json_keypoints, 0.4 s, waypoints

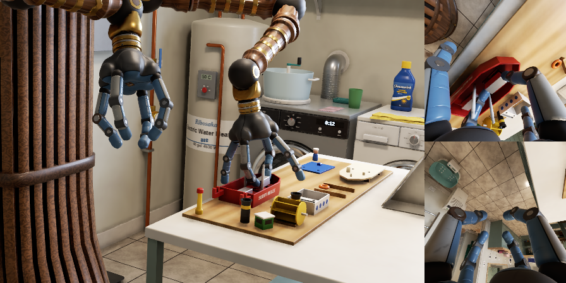R 516 -342 234, 39 -32 -86, 91 29 30, 56, tips 0 -38 179, 38 0 179, 0 38 179, -38 0 179. L 558 163 49, 24 5 -97, 1 100 5, 44, tips 0 32 178, 116 0 177, 0 -32 178, -116 0 177. Base. Camera 1259 -1305 498, -49 84 -22, 86 52 6
{"right": {"points": [469.0, -302.9, 337.8, 481.2, -352.8, 222.8, 550.7, -331.0, 246.1], "thumb": [0.0, -38.3, 179.2], "index": [37.8, -0.1, 178.8], "middle": [0.3, 37.8, 178.6], "ring": [-37.7, -0.3, 179.1]}, "left": {"points": [529.3, 156.9, 165.5, 558.0, 194.6, 50.7, 557.6, 130.7, 47.4], "thumb": [0.0, 31.9, 178.0], "index": [115.8, 0.0, 176.9], "middle": [0.1, -31.8, 177.9], "ring": [-115.9, 0.0, 176.9]}, "base": [0.0, 0.0, 0.000]}

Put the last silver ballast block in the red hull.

{"right": {"points": [469.1, -302.9, 337.8, 481.4, -352.7, 222.8, 550.7, -330.9, 246.1], "thumb": [0.0, -38.2, 179.2], "index": [37.8, 0.0, 178.7], "middle": [0.3, 37.9, 178.6], "ring": [-37.5, -0.2, 179.1]}, "left": {"points": [529.2, 156.1, 161.3, 557.8, 186.5, 46.1, 557.5, 137.2, 43.6], "thumb": [0.0, 18.0, 171.1], "index": [115.5, 0.0, 177.0], "middle": [0.0, -11.4, 167.5], "ring": [-116.7, 0.0, 176.5]}, "base": [0.0, -0.1, 0.000]}
